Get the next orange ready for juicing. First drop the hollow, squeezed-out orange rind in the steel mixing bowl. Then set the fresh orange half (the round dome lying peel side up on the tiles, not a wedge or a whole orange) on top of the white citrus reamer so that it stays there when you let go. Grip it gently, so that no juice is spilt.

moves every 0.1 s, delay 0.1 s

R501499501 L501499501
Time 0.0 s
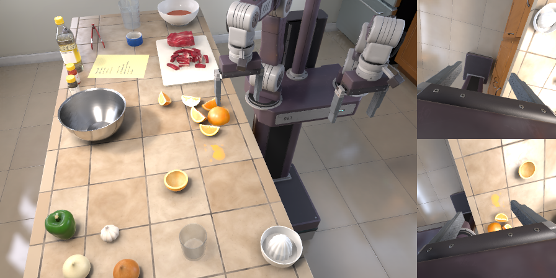C546 R522664451500600500402500480110e553609505 L604665432500600500402500480110e627629482

R496505499499501500500
R488513496499503500500
R478523492497507500500
R470531488495511500500
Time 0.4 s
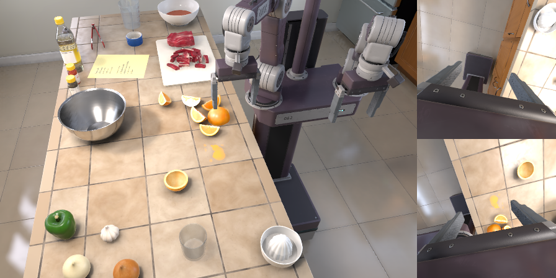C546 R519668449500600499401500483110e552609504 L605665432500600500402500480110e626630481

R465535486493515500500
R463536485492517500500
R463537485492517501500
R463537485492517502500
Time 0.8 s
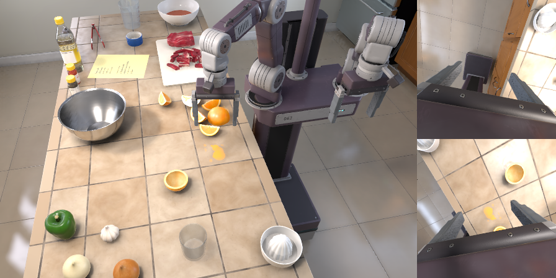C546 R503684443501599489400501505110e546610499 L604665432500600500402500480110e626630481

R463537485492517503500
R462536485492517503500
R463536486492516504500
R465535486493516504500
